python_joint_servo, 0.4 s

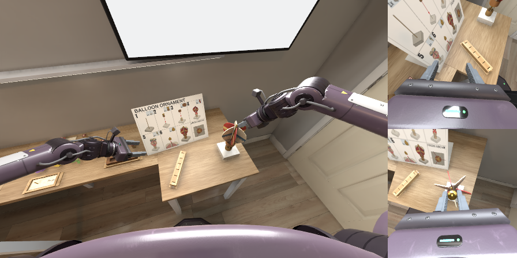R joints 103 71 -105 111 -56 -1 -83, 537 -258 279, 42 27 -87, 55 -84 0, 23. L joints 95 79 -126 109 -19 13 -116, 490 247 177, 41 -59 -69, -82 -57 0, 68. Torso joints 786. Base. Camera 132 -4 733, 65 -3 -76, -5 -100 0
right.servo_j([1.793, 1.244, -1.832, 1.946, -0.976, -0.017, -1.448])
right.gripper.move(0.023)
left.servo_j([1.657, 1.387, -2.193, 1.911, -0.334, 0.227, -2.026])
left.gripper.move(0.068)
torso.move(0.786)
base.move(0.000, 0.000, 0.000)

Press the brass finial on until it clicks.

right.servo_j([1.790, 1.227, -1.829, 1.938, -0.974, -0.019, -1.440])
right.gripper.move(0.001)
